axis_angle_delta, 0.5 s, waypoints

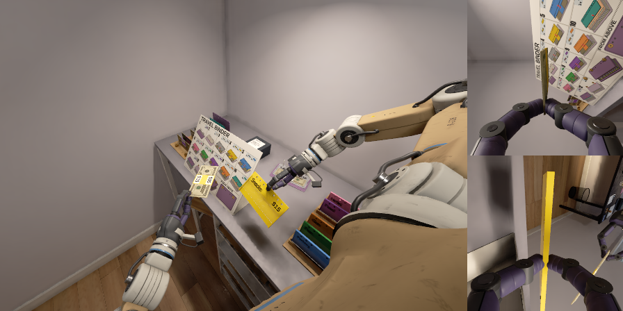R 298 -409 206, 31 70 -65, -1 68 73, 0, tips 0 -8 144, 0 7 146. L 430 -173 229, 65 -76 -2, -5 -1 -100, 0, tips 0 6 145, 0 -6 146. Base. Head -40 39. Camera 80 -60 670, 59 -50 -63, -65 -76 0

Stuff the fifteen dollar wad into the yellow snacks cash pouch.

right position: 4.1 5.7 0.4; rotation: 0.75 -0.10 -0.65 39.1; thumb: 0.0 2.9 -1.9; index: 0.0 -4.1 -3.3
left position: 0.0 0.0 0.0; rotation: 0.50 -0.86 -0.01 0.5; thumb: 0.0 -2.8 -1.8; index: 0.0 4.2 -3.4
base: -0.1 0.0 0.0
head: 0.1 0.0
